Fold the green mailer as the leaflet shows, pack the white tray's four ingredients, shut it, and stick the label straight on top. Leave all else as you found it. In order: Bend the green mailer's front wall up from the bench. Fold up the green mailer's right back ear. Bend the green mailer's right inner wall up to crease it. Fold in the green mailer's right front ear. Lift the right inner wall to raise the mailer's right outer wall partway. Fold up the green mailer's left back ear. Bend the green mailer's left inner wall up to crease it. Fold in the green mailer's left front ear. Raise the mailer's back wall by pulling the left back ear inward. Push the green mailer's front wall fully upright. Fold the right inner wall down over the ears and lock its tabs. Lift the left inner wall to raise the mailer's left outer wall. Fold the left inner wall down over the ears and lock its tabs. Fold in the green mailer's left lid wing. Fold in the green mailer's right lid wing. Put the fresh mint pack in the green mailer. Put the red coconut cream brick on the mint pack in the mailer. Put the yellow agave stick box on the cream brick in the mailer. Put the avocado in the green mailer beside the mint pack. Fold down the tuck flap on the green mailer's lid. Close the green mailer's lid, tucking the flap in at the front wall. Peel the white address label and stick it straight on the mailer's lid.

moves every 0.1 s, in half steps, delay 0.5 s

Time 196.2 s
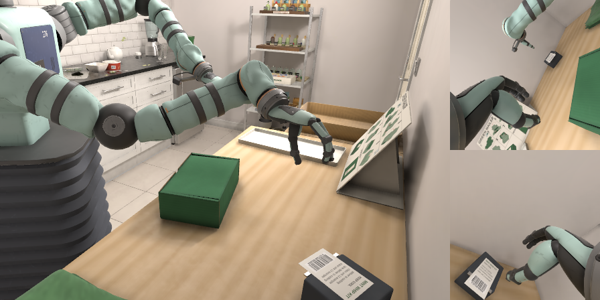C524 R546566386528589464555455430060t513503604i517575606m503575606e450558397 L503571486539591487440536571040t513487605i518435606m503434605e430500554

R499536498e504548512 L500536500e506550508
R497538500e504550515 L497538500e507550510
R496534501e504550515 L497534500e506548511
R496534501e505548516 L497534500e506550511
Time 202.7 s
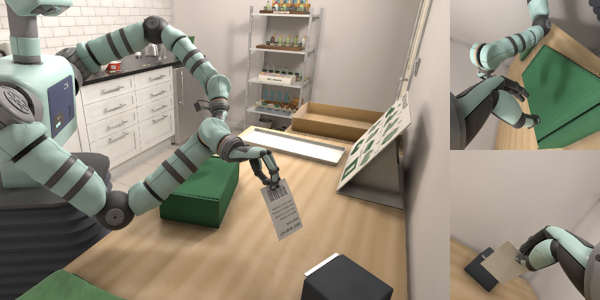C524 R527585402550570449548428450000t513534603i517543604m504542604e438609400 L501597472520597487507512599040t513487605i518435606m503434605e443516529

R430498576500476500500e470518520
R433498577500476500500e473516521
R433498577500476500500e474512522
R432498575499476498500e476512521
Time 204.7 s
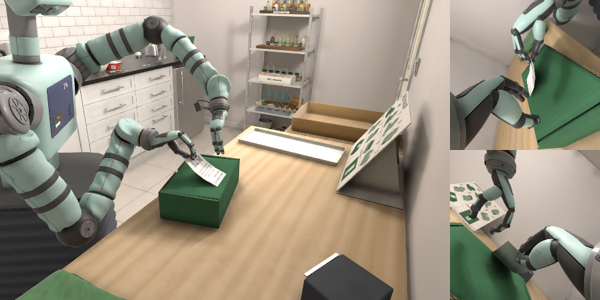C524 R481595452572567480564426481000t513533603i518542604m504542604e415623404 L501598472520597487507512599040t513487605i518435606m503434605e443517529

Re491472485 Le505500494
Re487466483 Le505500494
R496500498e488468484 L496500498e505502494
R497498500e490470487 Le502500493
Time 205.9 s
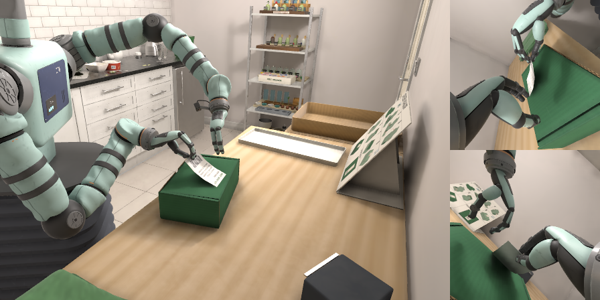C524 R481595451572567480564426481000t513533603i517542604m503542604e411612400 L501597472520597487507512599040t513487605i518435606m503434605e444515528

R481528502
R478532501
R481530502
R490516503
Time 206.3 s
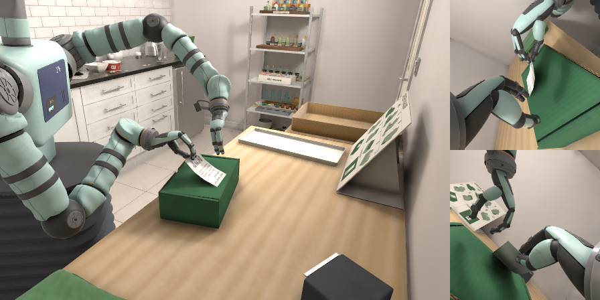C524 R481595452571567480564426481000t513533603i517542604m503542604e411613400 L501598472520597487507512599040t513487605i518435606m503434605e444515528

R496504501500498500500
hold
R497496500
L497498492
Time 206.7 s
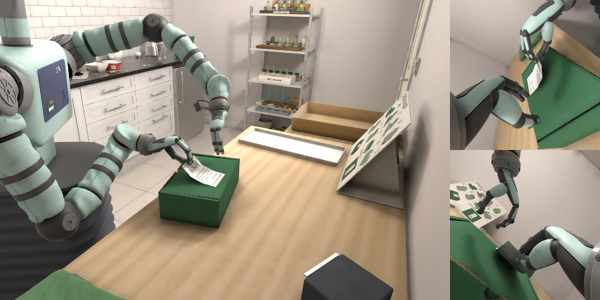C524 R478601452572567480564426482000t513533603i517542604m503542604e407614398 L500597472520597487507512599040t513487605i518435606m503434605e444515528

R497496500500498500500 L493504465504500502500
R498496497500496500500 L487510434508502501500
R498496494500494500500 L486514413511504501500
R498496494500492500500 L484514407511502501500
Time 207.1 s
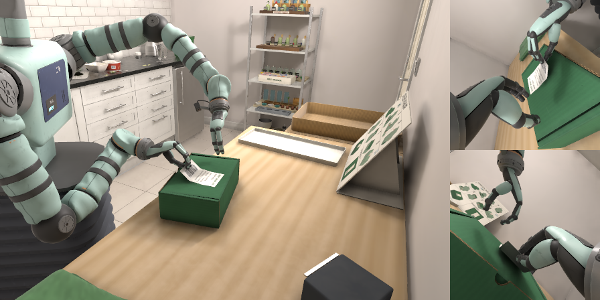C524 R477603452572567480564426482000t513533603i517542604m503542604e406614398 L501598472520597487507512599040t513487605i518435606m503434605e444515528

R496498495500492500500 L486512423510502503500
R495498496500494500500 L489506446507502500500
R498496497500494500500 L492502473
R498496497500494500500 L495498494500500500500
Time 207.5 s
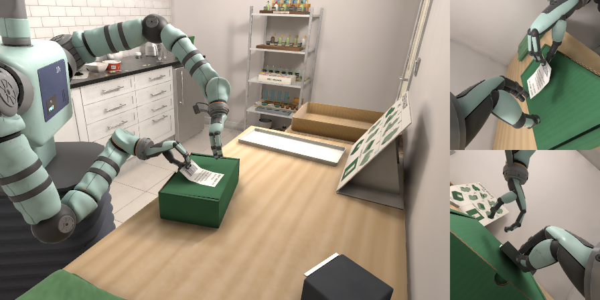C524 R477603452572567482565426483000t513533603i517542604m503542604e407614396 L499600462519598491508508599040t513487605i518435606m503434605e445516517

hold
hold
hold
hold
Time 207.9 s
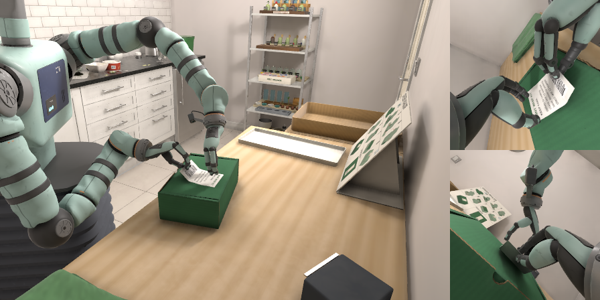C524 R477603451573567486566426487000t513533603i517542604m504541604e407614393 L497603448517598497509501600040t513487605i518435606m503434605e445517505

L502498532
L507500565500498500500
Rt499510496m500497499 L508500582e504502565
L507500585500498500500e501506570
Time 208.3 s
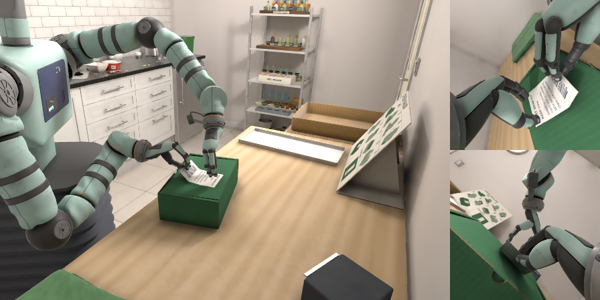C524 R477603451573567487566426488000t513533603i517542604m504541604e407614391 L497603447517598497509502600040t513487605i518435606m503434605e445517505

Re509498495 L504506568
R498496501 L502510542
R502490499 L499516518
R503486498 L498520504
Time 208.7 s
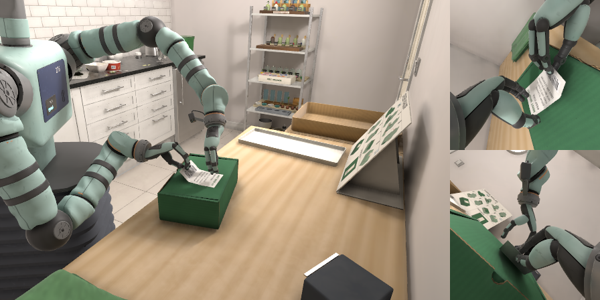C524 R477603451573567487566426488000t513533603i517542604m504541604e407614391 L498603456517598497508502600040t513487605i518435606m503434605e445517514

R508478497
R510470497 L498502501
R515464496
R520462493
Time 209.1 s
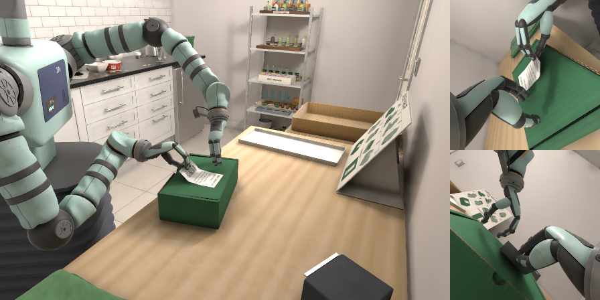C524 R477603451573567487566426488000t512533603i517542604m503541604e409613391 L499605469517598497508502600040t513487605i518435606m503434605e445519522

R524460492
R525456493 L499502498
R524454492e532486503
R521454491 Li501500500
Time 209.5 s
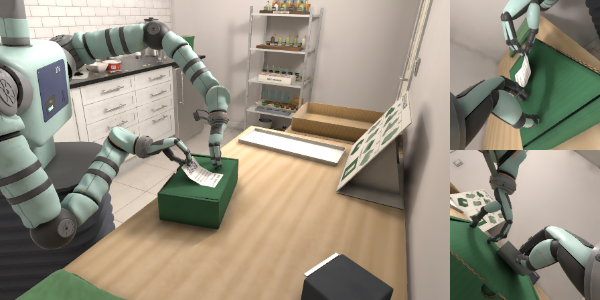C524 R479598450573567487566426488000t512533603i517542604m503541605e411612392 L499607469517598497508502600040t512487605i517434605m503434605e446520522

R512470496
R503490500500500497500
hold
hold
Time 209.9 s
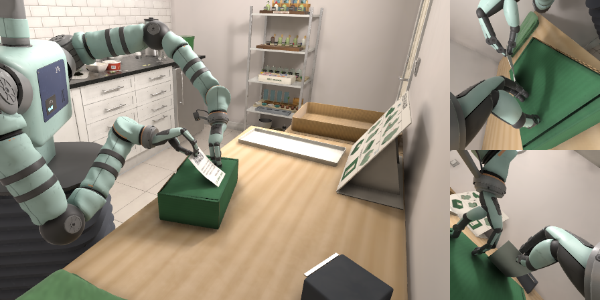C524 R485589449573567487566426488000t512533603i517542604m503541605e417610394 L499607469517598497508502600040t512487605i517434605m503434605e446520522

hold
hold
hold
R500498500
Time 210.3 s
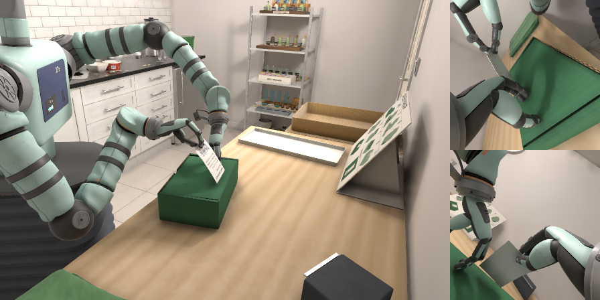C524 R487584448574566487565425488000t512533603i517542604m503541605e419609394 L499607469517598497508502600040t513487605i518434605m503434605e446520522

hold
hold
R499498498
hold
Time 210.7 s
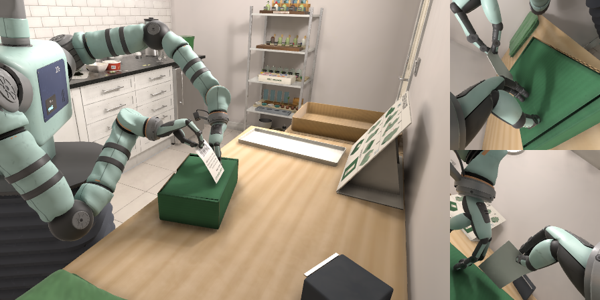C524 R487584448574566487565425488000t512533603i517542604m503541605e419609394 L499607469517598497508502600040t513487605i518434605m503434605e446520522

R497498500498496501500
R494502499494490502500
R490512500494490502500 Li500501500
R486526501
R480536503
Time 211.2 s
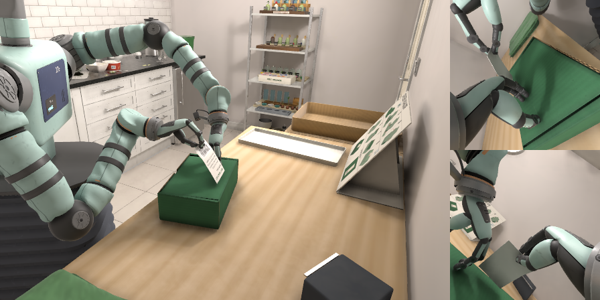C524 R487585448574566487565425488000t512533603i517542604m503541605e419609394 L499607469517598497508502600040t513487605i518434605m503434605e446520522

R472538506
R468540507e477508490
R470540508
R476536505
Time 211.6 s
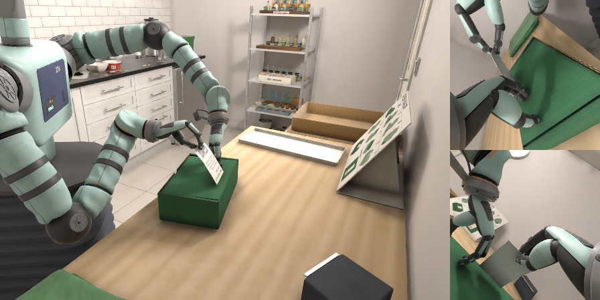C524 R486587448574567489567426494000t512533603i517542604m503541605e418610390 L499607469517598497508502600040t513487605i518434605m503434605e446520522

R480534503500500500500
R487524503t500509497i500492497
R492510503
Li499500500
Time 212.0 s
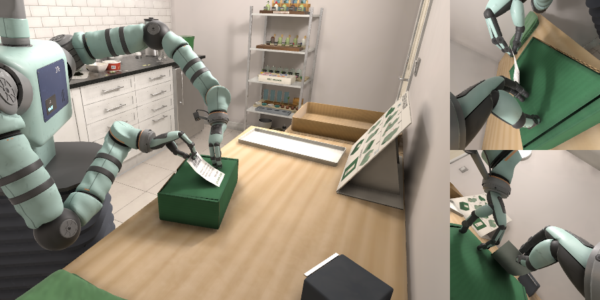C524 R480596449574567489567426494000t512533603i517542604m503541605e412612388 L499607469517598497508502600040t513487605i518435605m503434605e446520522

hold
hold
L495480484500498500500i501500500
L492462460i501500500
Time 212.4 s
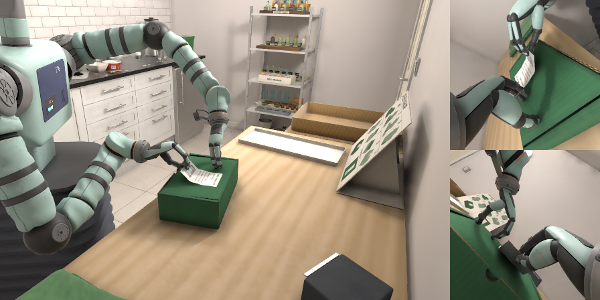C524 R477603450574567489566425494000t512533604i517542604m503541605e409613387 L499607469517598497508502600040t513487605i518435605m503434605e446520522

L489468433
L484486414
L487498417
L490504435
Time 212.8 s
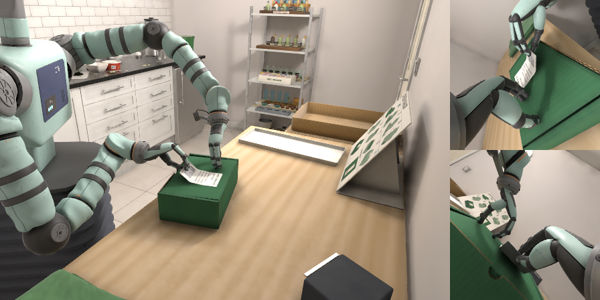C524 R476603450574567489566426494000t512532604i518541604m503541604e409613387 L499607469517599497508501600040t512487605i517435605m503434605e446519521

L492510460
L496516485
L496520498
L497520502e506526511
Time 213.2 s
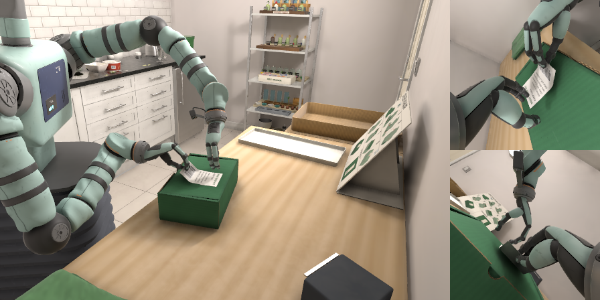C524 R477603450574567489567426494000t512532604i518541604m503541604e409613387 L497602454517599498507501600040t512487605i518435605m503434605e445517510

L498510501
hold
L498506501
hold
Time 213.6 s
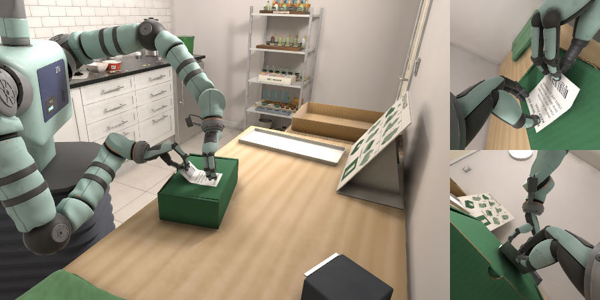C524 R477603450574567489567426494000t512532604i518541604m503541604e409613387 L496606446517599497507501600040t512487605i518435605m503434605e446521506

Rt500508498i499495498
Rt500503499i500498499m500499499
Rt500499500i500501500m500501500 Li499499501
Rt500499500i500501500m500502500 Lt501499500
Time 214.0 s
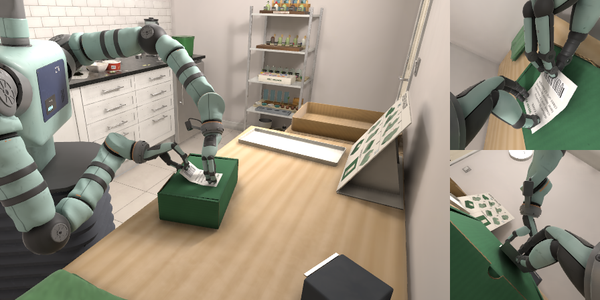C524 R476603450574567489566426494000t512532604i518541604m503541604e409613387 L496607446517598497507502600040t512487604i518435605m503434605e446522507

Rt500498500i500502500m500502500
Rt500497500i500503500m500503500
Rt500493500i500508500m500508500 Li500499500
Rt500490500i500510501m500511501
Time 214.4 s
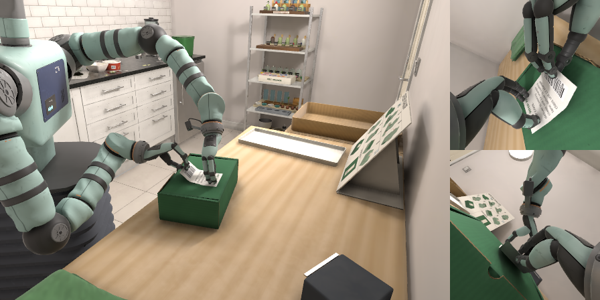C524 R476603450574567489567426494000t513532604i518542605m503541604e409613387 L496607446517599497507502600040t512487604i518435605m503434605e446522507

R499498498t500490500
Rt500492500i500505501 Li500499500
R497496500
R490494500
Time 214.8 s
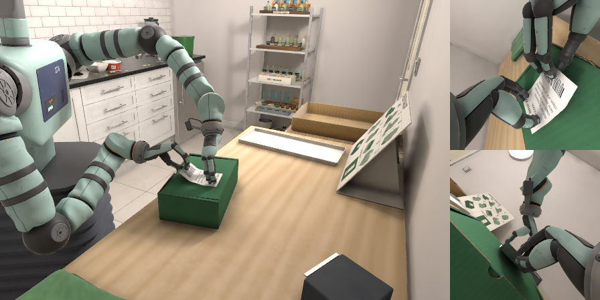C524 R476603450574567489567426494002t512529604i518544604m503544604e409613387 L496607446517599497507502600040t512487604i517435606m503434605e446522507

R482490503 L497506502502502499500i500499500
R470488508
R465490507t499504501 L495506504
R463490508t500506501e488504507 L492506503
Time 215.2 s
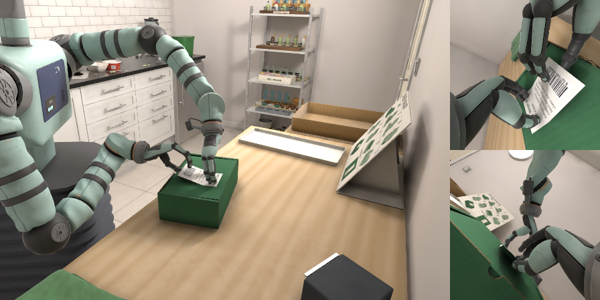C524 R477603450574567489566426494021t513520604i518554605m503554605e409613387 L496607446517599497507502600040t513487604i518435605m503434605e446522507

R465488507500502500500t500506500 L488506504
R468490504500508500500 L478506507
R472492499500514500500 L466506508t502501500
R473492498500516500500 L462506509t503501500i502501500
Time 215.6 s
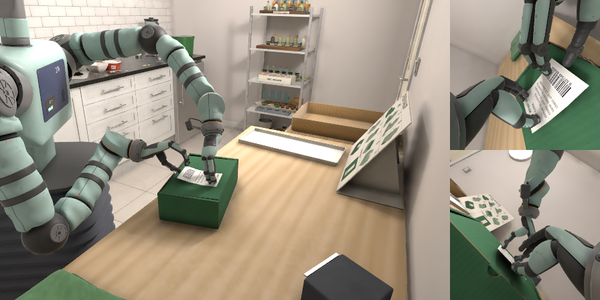C524 R472601451574567489566426494024t513518604i518554606m503554605e406614388 L496607446517598497508501600040t513487604i517434605m503434605e446522507

R475492497500516500500 L460506510t503501501
R475492494500518500500 L457506510t504501501
R475492494499518498500 L455506510i502501501
R475494497499518498500 L455506510t504501500
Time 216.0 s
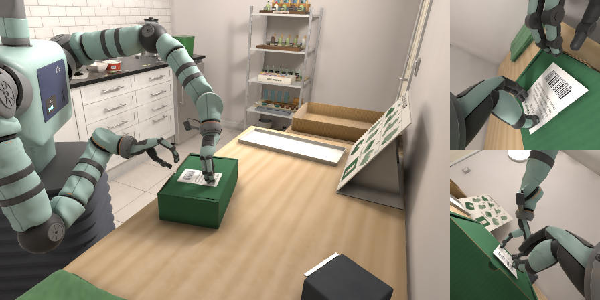C524 R465600452573567487566426491018t513524605i518554606m503554605e401615392 L493607447518598497507502600040t511486604i517433605m503434605e446519510

R476494498500516500500 L456506511
R484496499 L457506510t503500500i501501500
R494496499500504500500 L462506509
L474506505
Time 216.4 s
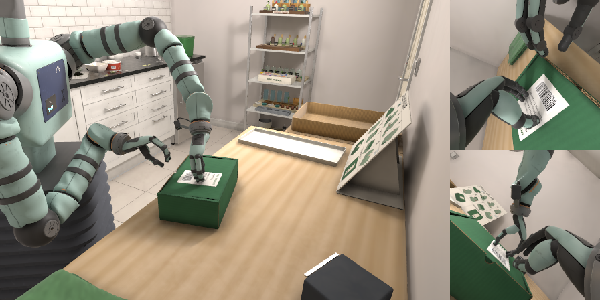C524 R460598450571567477565426483018t513524604i518554606m503554605e395617399 L485607449518598497508502600040t511487605i518434605m503434605e445516514

hold
hold
hold
R497478500t500495500i500506500m500506500 L498470507t502506500i500494500m500494500
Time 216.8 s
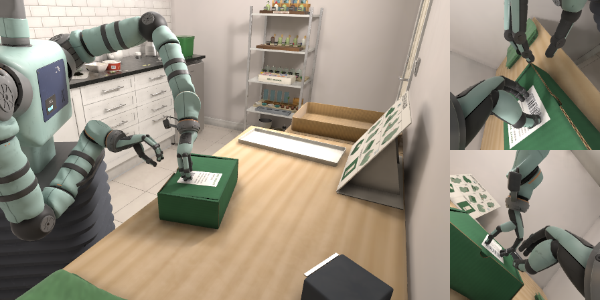C524 R456598450569567471563425477018t513524604i518554606m503554605e391617403 L477608451518598497507502600041t514488605i518434606m503434605e444513518

R497458500t500489500i500511500m500511500e520498513 L499438518t502512500i500488500m500490500
R497450500t500485500i500515500m500515500 L508438550498494504500t499510500i499490500
R497456500t500488500 L518456582495488509500t498505500
R500472503 L523468599494488512500i500499500
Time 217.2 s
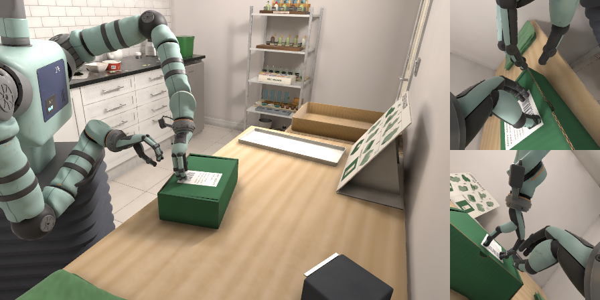C524 R456598450568567470563426477018t513524604i518554606m503554605e391617403 L475608451517598497508502600040t513488605i518435605m503434605e444512518

R500490503 L522476601496488511500
L522478601497488510500
L521476600497488510500
L520476595496488511500
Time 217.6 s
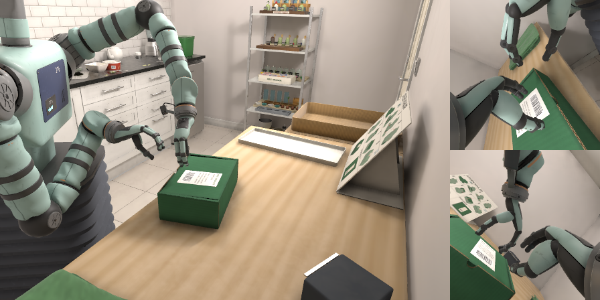C524 R456589449568567471563426477045t513511605i518568606m503568605e395616407 L477597461514599496503504600060t514498605i518424605m503425605e440504527

L520478588496490511500e482514552
L515484569498492507500e484516545
L510488545501494504500e490514530
L505492519
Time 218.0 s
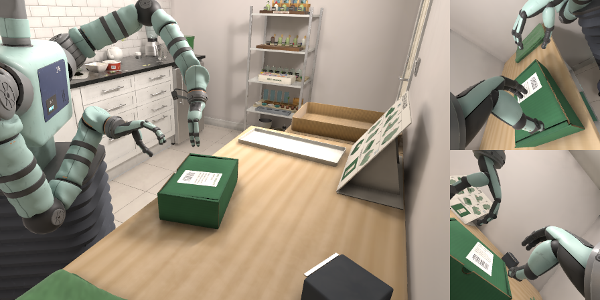C524 R456588450568567470563426477050t513508604i518570606m503570605e395616407 L482592484507600493494507600061t513498605i518424606m503425605e435502541

hold
L498496497500500500500
L498496497
hold
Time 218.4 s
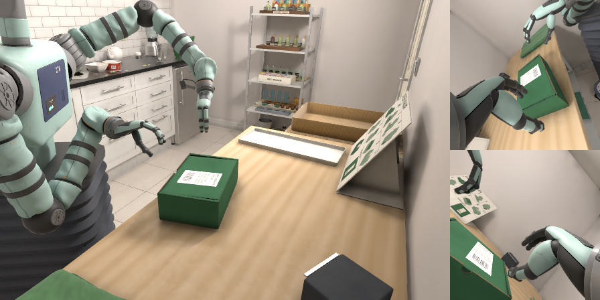C524 R456588450568567470563425477050t513508604i518570606m503570605e395616407 L486588500502600491487509599061t513498605i518424606m503424605e431505551

hold
hold
L499498496
hold
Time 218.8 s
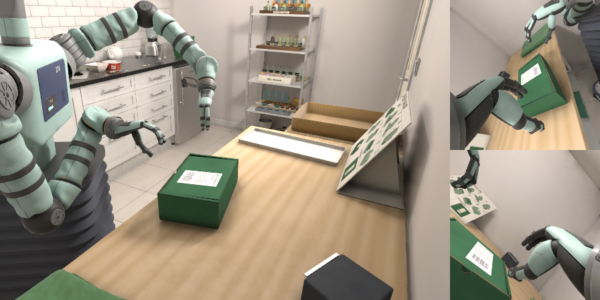C524 R456588450568567470563426477050t513508604i518570606m503570605e395616407 L486588500501600491487509599061t513498605i518424606m503424605e431505552

hold
hold
hold
hold
hold
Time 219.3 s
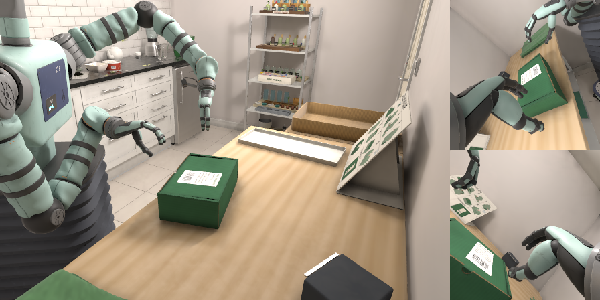C524 R456588450568567470563426477050t513508604i518570606m503570605e395616407 L486588500501600491486509599061t513498605i518424606m503424605e431505551

hold
hold
hold
hold
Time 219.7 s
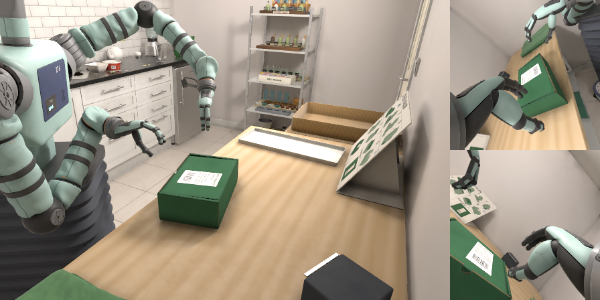C524 R456588450568567470563426477050t513508604i518570606m503570605e395616407 L486588500501600491487509599061t513498605i518424606m503424605e431505551

hold
hold
hold
hold
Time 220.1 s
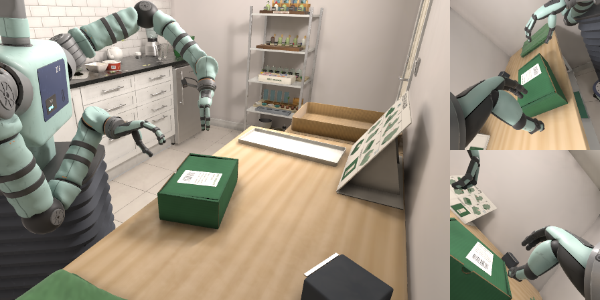C524 R456588450568567470563426477050t513508604i518570606m503570605e395616407 L486588500501600491487509599061t513498605i518424606m503424605e431505551

done
